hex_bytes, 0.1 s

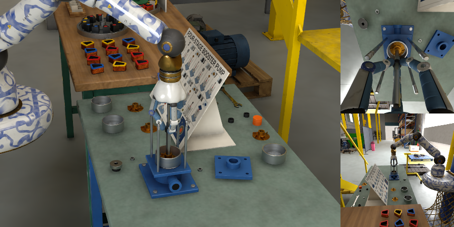R 9 779 1383, -1 100 0, 97 1 -25, 15, tips 0 -16 146, 13 7 146, -14 8 146. Base. Camera 958, 1 47 88, 100 -2 0

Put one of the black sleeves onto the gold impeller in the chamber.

80A7FF83D800800800FF580080080082081F81B7DE80681A800800800
